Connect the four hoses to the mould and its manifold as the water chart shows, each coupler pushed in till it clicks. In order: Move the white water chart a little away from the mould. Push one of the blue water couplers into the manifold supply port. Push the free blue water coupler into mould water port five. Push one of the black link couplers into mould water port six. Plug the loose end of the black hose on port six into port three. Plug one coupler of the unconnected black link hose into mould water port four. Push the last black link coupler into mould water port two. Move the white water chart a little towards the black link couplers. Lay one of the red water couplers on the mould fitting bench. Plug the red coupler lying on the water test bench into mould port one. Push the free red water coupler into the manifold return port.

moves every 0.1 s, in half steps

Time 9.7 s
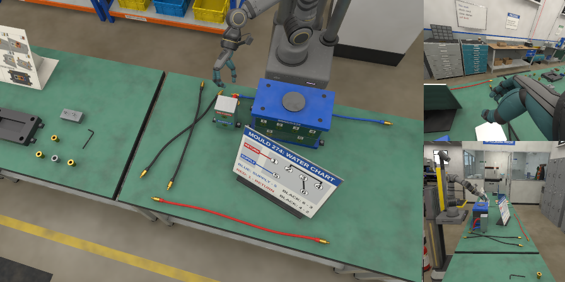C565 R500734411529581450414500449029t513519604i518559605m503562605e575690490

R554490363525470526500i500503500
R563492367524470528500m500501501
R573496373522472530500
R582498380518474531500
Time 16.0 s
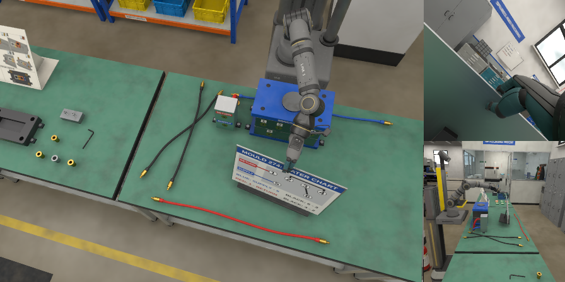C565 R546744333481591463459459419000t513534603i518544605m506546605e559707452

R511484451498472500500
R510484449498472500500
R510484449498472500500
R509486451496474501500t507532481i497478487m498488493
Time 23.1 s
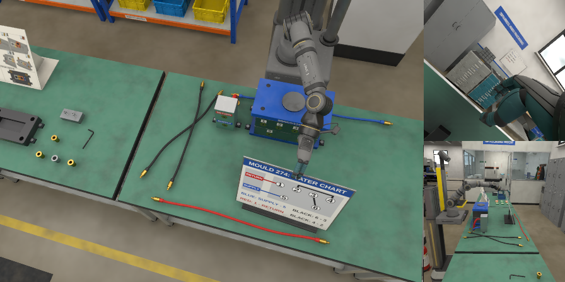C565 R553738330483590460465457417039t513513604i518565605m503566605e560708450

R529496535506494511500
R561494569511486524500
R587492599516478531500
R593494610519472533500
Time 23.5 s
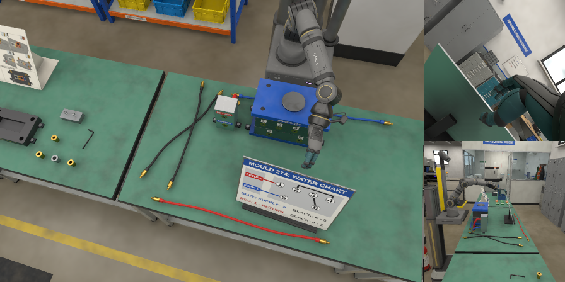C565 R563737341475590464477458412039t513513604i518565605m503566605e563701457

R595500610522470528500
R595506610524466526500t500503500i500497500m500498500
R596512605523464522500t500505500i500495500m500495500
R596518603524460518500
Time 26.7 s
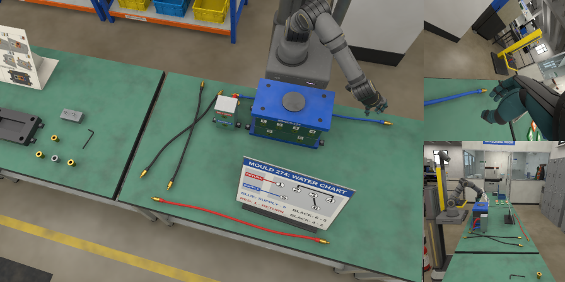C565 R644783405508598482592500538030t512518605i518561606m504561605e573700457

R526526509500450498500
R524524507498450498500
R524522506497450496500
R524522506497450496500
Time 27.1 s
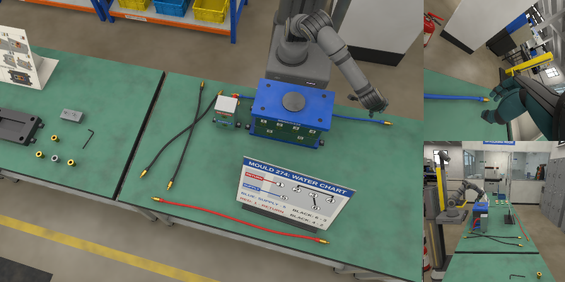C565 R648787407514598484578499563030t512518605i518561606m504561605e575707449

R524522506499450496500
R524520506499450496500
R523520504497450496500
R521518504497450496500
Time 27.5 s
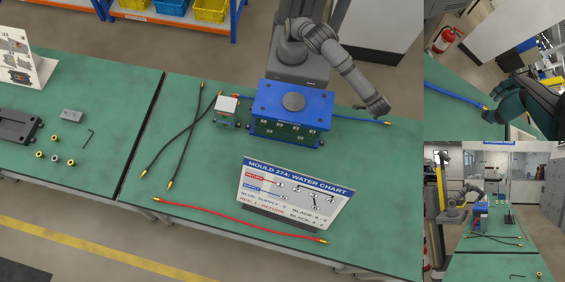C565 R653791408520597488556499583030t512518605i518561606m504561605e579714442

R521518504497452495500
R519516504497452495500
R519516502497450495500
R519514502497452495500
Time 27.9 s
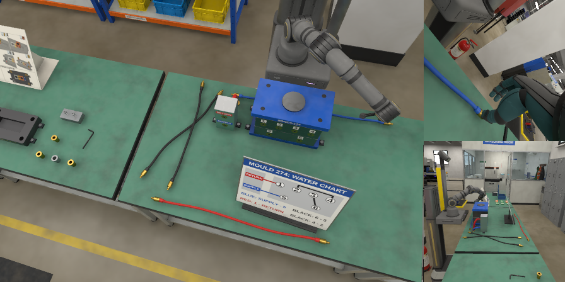C565 R656794408525597493531499595030t512518605i518561606m504561605e584722437

R513510502497466496500
hold
R500500500500494500500
hold
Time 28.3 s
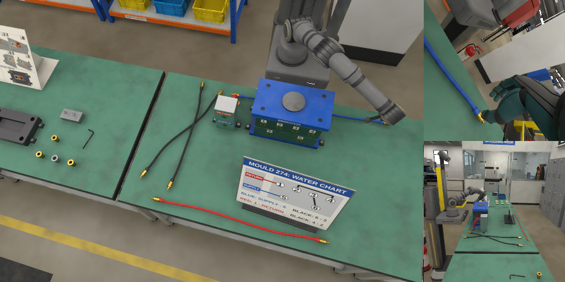C565 R658795408527596495520499598030t512518605i518561606m504561605e588726436

hold
hold
R504504501500484498500
R511508502499470496500
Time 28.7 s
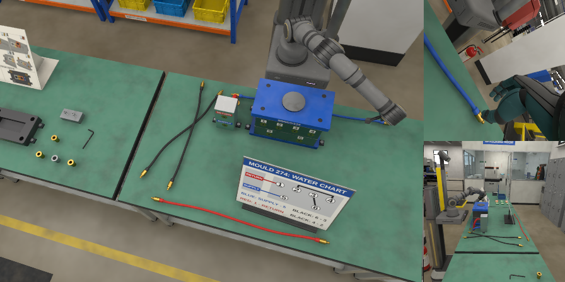C565 R658795409527596496516499599030t512518605i518561606m504561605e589727435

R511508502499472496500
hold
hold
hold
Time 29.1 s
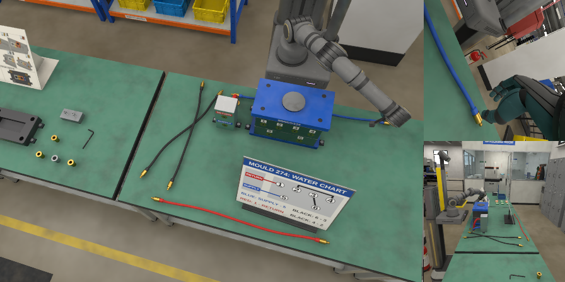C565 R660796409529596499506499600030t512518605i518561606m504561605e592731435

hold
R509528502500496500500
R519556504500492500500
R527580505500488500500
R527584505498488498500
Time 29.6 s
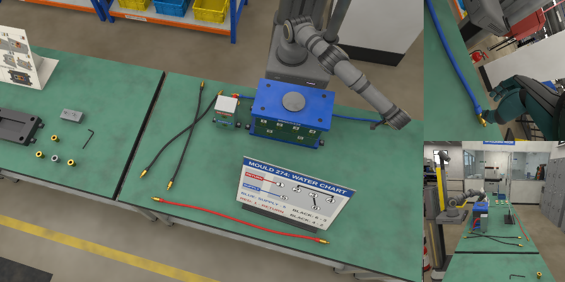C565 R662803409529596500502499600030t512518605i518561606m504561605e596736434

R521572504
R515554501
R508532500
R504514499500500500500
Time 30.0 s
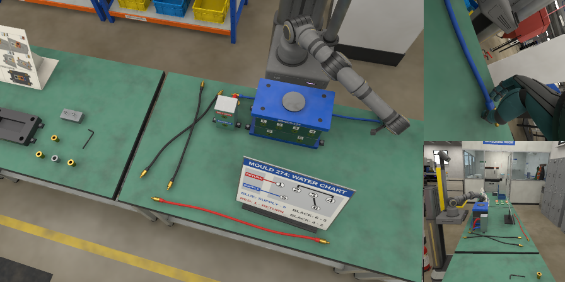C565 R665813410530596501499500600030t512518605i518561605m504561605e600744434

Rt500503500i500497500m500497500
Rt500505500i500495500m500495500
Rt500505500m500495500
R500508498t500505500i500495500m500495500
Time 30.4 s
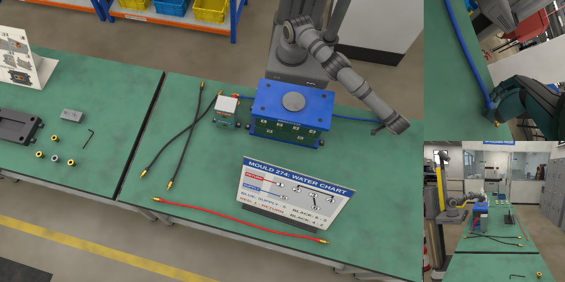C565 R666813410529596501499499600023t513522605i518559605m504556605e601744434

Rt500504500i500494500m500495500
Rt500504500m500495500
Rt500505500i500493500m500494500
Rt500505500i500492500m500494500
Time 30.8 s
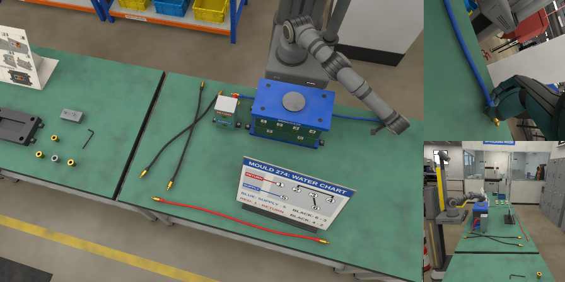C565 R666813410529596501499499600015t513526605i517558606m504551606e601744434

Rt500500499i500492499m500499499
Ri500490499m500500499
Ri501489499
hold
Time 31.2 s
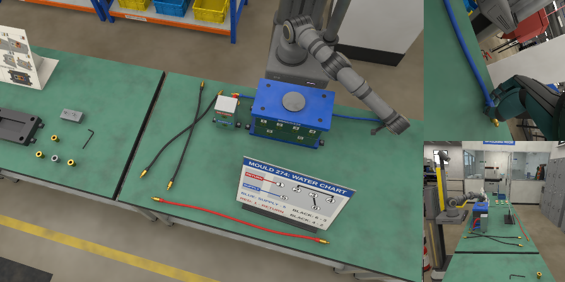C565 R666813410529596502499499600014t513526604i517554607m503551606e601744434

Rt500499500i500488498
Rt500505499i500490497m500497499
Rt501514496i499485494m500494498
Rt503523491i499481491m500492496
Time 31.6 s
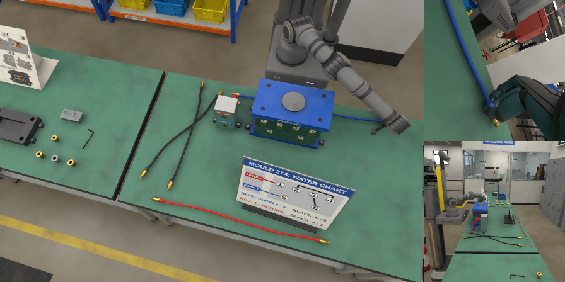C565 R666813410529596501499499600011t513526604i518550607m503549605e601744434

Rt503524491i499479491m500492497
hold
Rm501493497
Ri500479491m501493497
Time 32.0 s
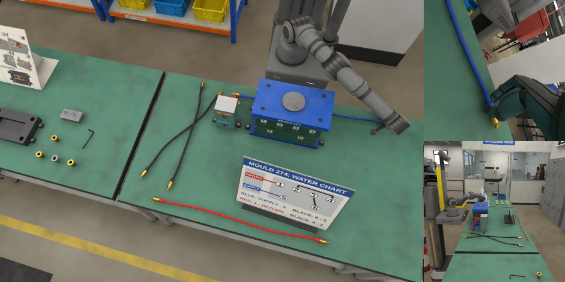C565 R665813410529596501499499600009t513527604i516550606m503547605e600744434

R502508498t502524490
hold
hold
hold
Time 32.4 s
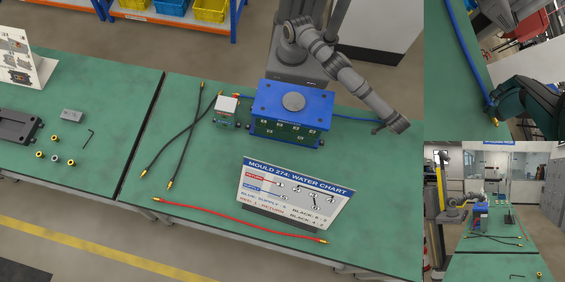C565 R666813410530595501499499600009t513527604i519549606m503548605e601744434

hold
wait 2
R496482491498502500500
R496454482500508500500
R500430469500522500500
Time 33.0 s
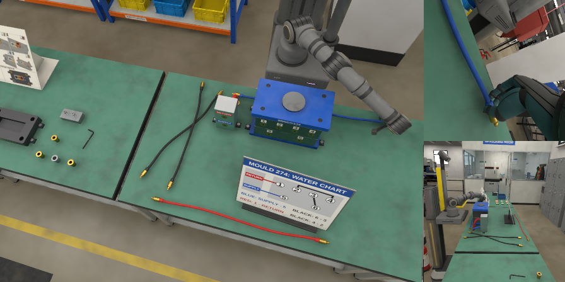C565 R666809408529596500501499600008t513527604i520548606m503548605e600743434

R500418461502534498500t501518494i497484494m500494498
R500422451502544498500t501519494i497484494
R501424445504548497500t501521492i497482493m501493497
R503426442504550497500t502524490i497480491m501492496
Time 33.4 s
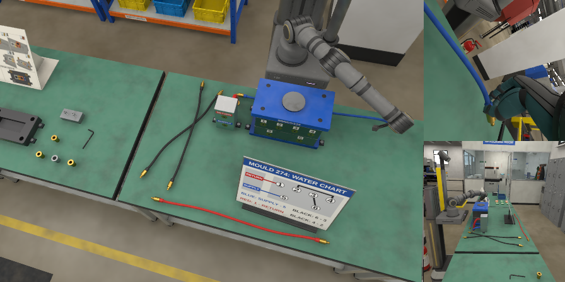C565 R667796400529595494525498597007t514527604i519548607m503547605e597738434

R503426442504550497500t502525490i497479491
R503426442501550496500
R503426442501550496500
R503426444501550496500
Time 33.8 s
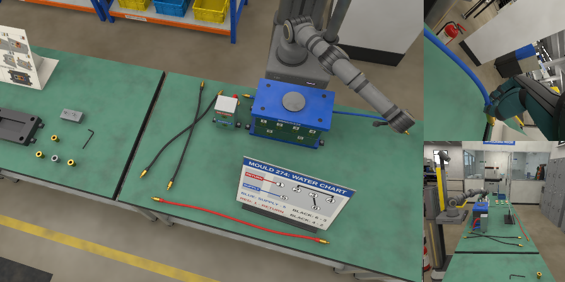C565 R667785390528595487552497586007t513527604i518548607m503547605e595735434

R503426442501550496500
R503426442502550498500
R502428440500550500500
R499432443498550500500
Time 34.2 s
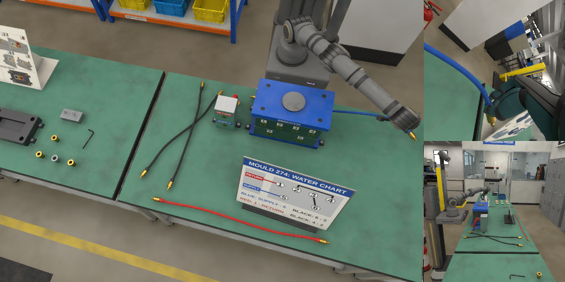C565 R668773381524595480574496568007t513527604i518548607m503547605e595733435

R493440444498550500500
R481450447498550502500
R471460447498550502500
R459470447498550502500
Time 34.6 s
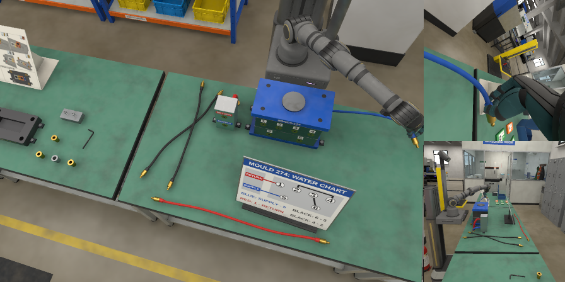C565 R665765371516595473590497544007t513527604i518548607m503547605e595730436

R449482449498550502500
R435496450499550504500
R426506454501550504500
R418514455501550504500
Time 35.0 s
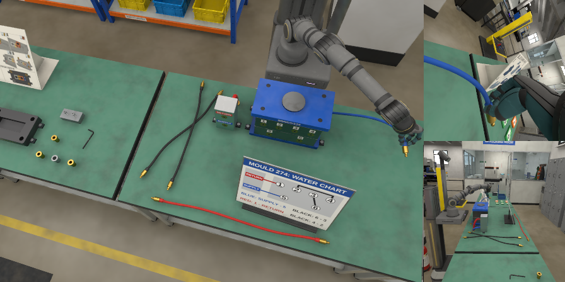C565 R654764363506595470599499517007t513527604i518548607m503547605e588723437

R414520456501550506500
R412522456501548506500
R409524455501548506500
R409522455503550505500
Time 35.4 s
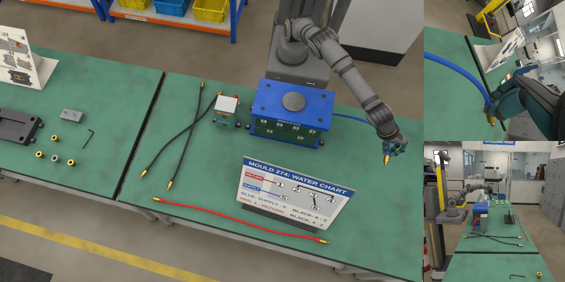C565 R640768355495595471599502489007t513527604i518548607m503547605e582718439

R409522455504550507500
R411522454504550507500
R412522456504548507500
R412522456505550505500
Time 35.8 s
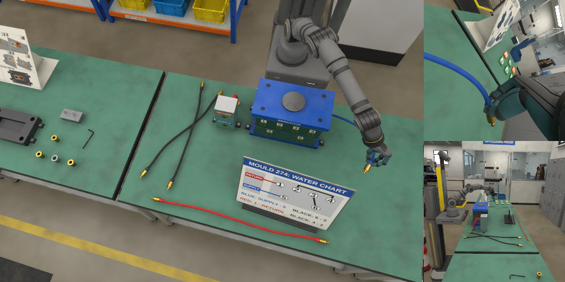C565 R625772348483596476592507462007t513527604i518548607m503547605e581717440

R410522459505550505500
R409522463505550505500
R406522470505548507500
R397522476507546507500
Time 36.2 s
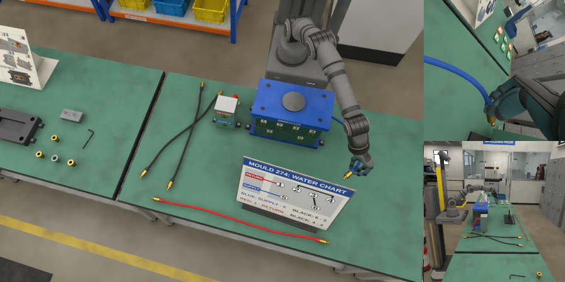C565 R610776342475596485578511438007t513527604i518548607m503547605e580719439

R385522484509542506500
R373524497509540504500
R363524507511536504500
R360522516511536504500
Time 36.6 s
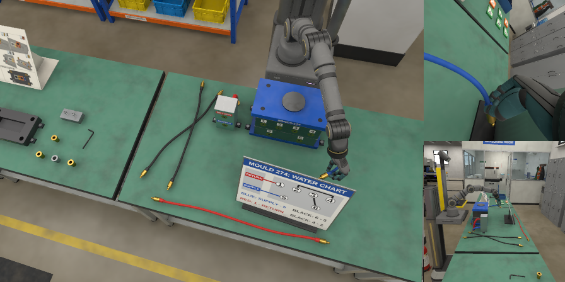C565 R589781342471596497562517423007t513527604i518548607m503547605e576719438

R358520522511534506500
R360522526511534504500
R358522526511534504500
R360520526513536502500
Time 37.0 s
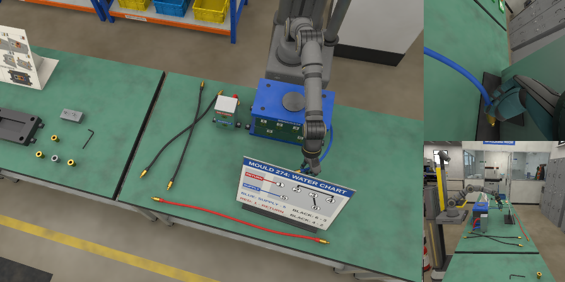C565 R566784346469595509545523414007t513527604i518548607m503547605e570717440

R359518528513536502500
R360514532511532502500
R360510536511530502500
R361506540508526500500
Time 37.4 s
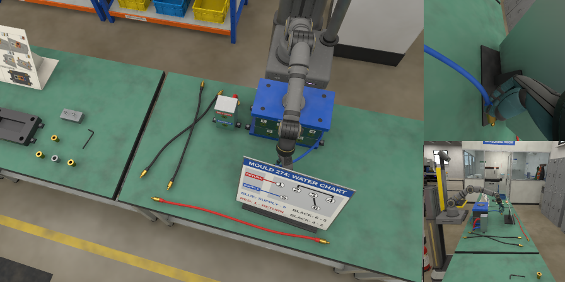C565 R543787352471594521528529409007t513527604i518548607m503547605e563718440

R367502541508522500500
R404500531
hold
hold
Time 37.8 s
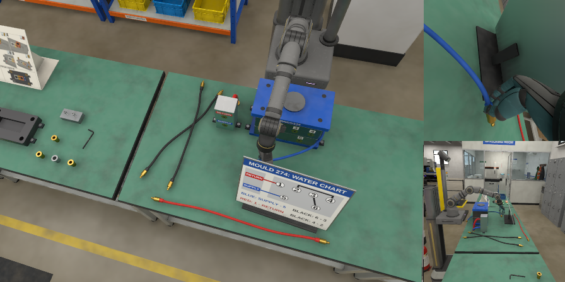C565 R529787357473593525522531408007t513527604i518548607m503547605e557719441

hold
hold
hold
hold
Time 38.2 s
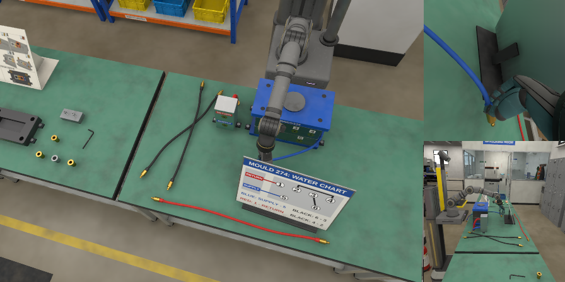C565 R529787357473593525521532408007t513527604i518548607m503547605e557719441

hold
hold
hold
hold
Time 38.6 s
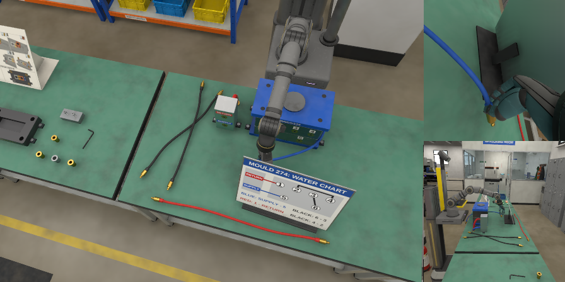C565 R529787357473593525521532408007t513527604i518548607m503547605e557719441

hold
hold
hold
hold
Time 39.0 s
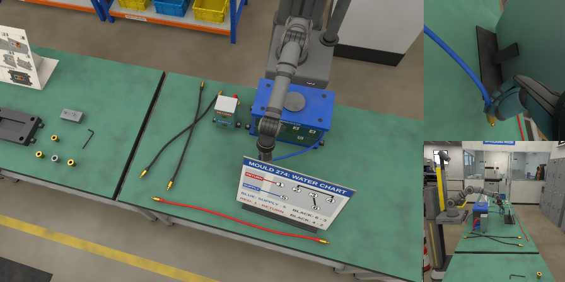C565 R529787357473593525521532408007t513527604i518548607m503547605e557719441

hold
hold
hold
hold
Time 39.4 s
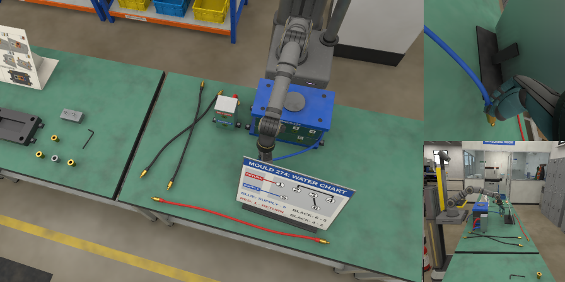C565 R529787357473593525521532408007t513527604i518548607m503547605e557719441

hold
hold
hold
hold
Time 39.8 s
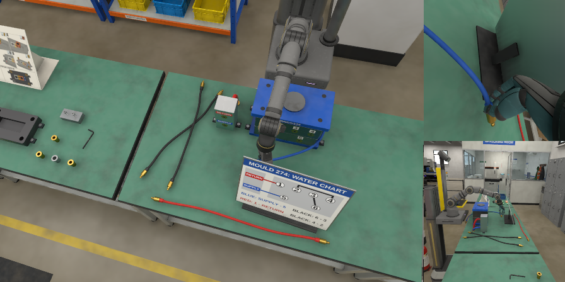C565 R529787357473593525521532408007t513527604i518548607m503547605e557719441

hold
hold
hold
hold
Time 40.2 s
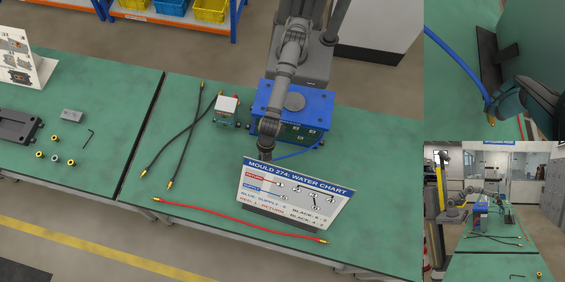C565 R529787357473593525521532408007t513527604i518548607m503547605e557719441

hold
hold
hold
hold
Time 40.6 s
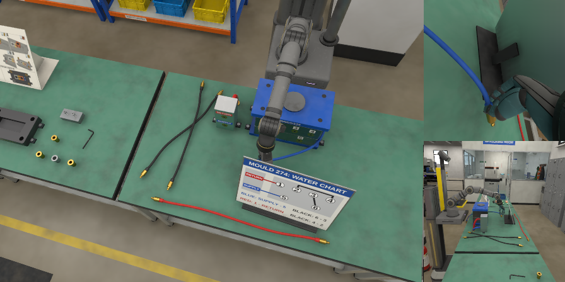C565 R529787357473593525521532408007t513527604i518548607m503547605e557719441

hold
hold
hold
hold
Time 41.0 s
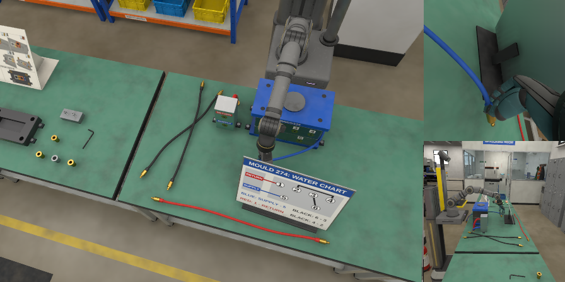C565 R529787357473593525521532408007t513527604i518548607m503547605e557719441

hold
hold
hold
hold
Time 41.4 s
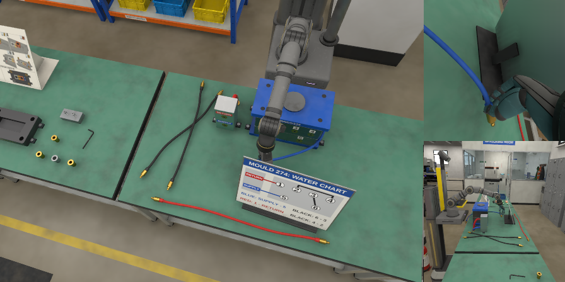C565 R529787357473593525521532408007t513527604i518548607m503547605e557719441

hold
hold
hold
hold
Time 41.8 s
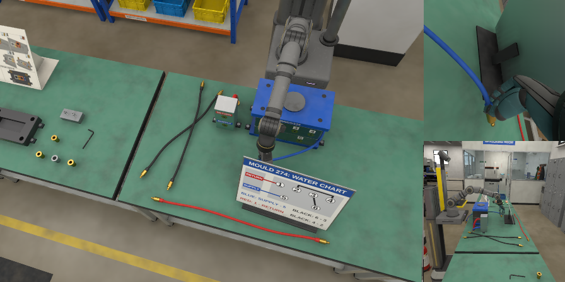C565 R529787357473593525521532408007t513527604i518548607m503547605e557719441

hold
hold
hold
hold
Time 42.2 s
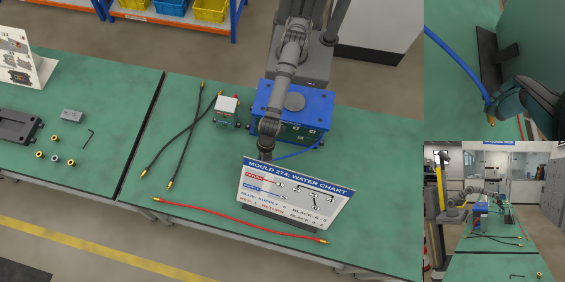C565 R529787357473593525521532408007t513527604i518548607m503547605e557719441

hold
hold
hold
hold
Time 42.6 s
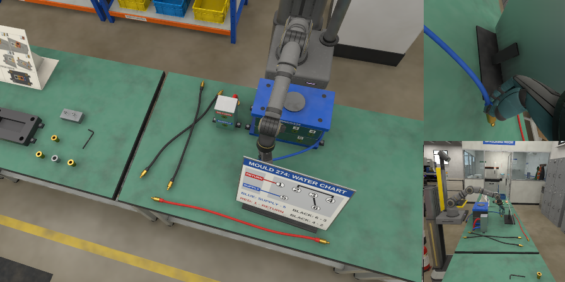C565 R529787357473593525521532408007t513527604i518548607m503547605e557719441

hold
hold
hold
hold
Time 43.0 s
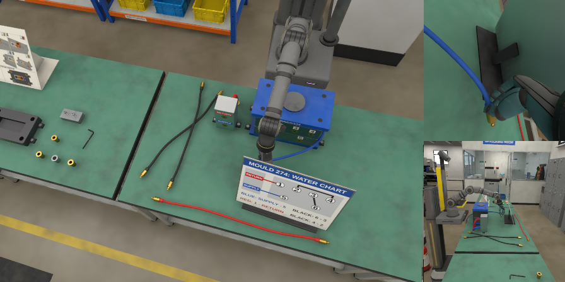C565 R529787357473593525521532408007t513527604i518548607m503547605e557719441

hold
hold
hold
hold
